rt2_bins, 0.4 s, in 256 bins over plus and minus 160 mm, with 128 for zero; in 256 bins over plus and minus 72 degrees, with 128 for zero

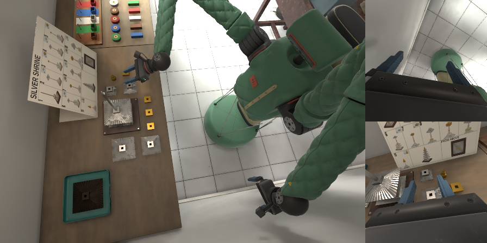R 798 -297 117, 86 -20 -47, -22 -98 0, 54. L 439 455 131, 0 0 -100, 0 -100 0, 110. Base. Camera 772 230 880, -19 -25 -95, -92 38 9

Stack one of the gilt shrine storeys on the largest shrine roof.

0 120 65 97 128 128 128 130 128 128 128 128 128 128 0 128 128 128
